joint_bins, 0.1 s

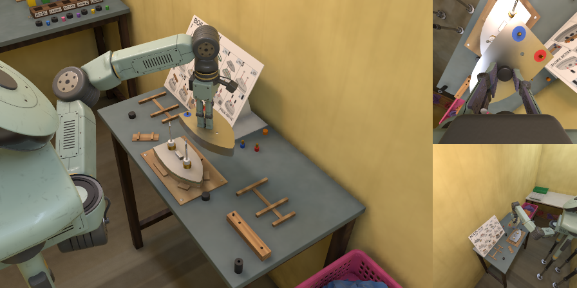R joints -71 116 69 95 62 106 18, 667 135 211, 1 1 -100, 77 63 1, 30. Torso joints 603. Base. Camera 122 -726 1023, 41 62 -67, 83 -55 0

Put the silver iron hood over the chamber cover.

117 125 123 133 128 130 133 43 128 128 128 128
